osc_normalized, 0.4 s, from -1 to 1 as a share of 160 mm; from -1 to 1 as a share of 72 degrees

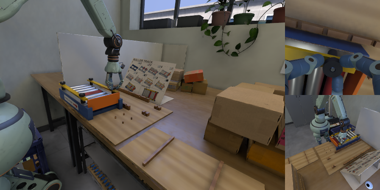R 461 40 874, -1 0 -100, -28 -96 0, 29, tips 0 -23 146, 18 10 144, -16 18 145. Base. Camera 15 -581 1108, 71 62 -34, 67 -74 6

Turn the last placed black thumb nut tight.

[0.000, 0.000, 0.246, 0.000, 0.000, 0.000, 0.60, 0.000, 0.000, 0.000, 0.010, 0.009, 0.003, -0.006, -0.006, 0.003, 0.000, 0.000, 0.000]
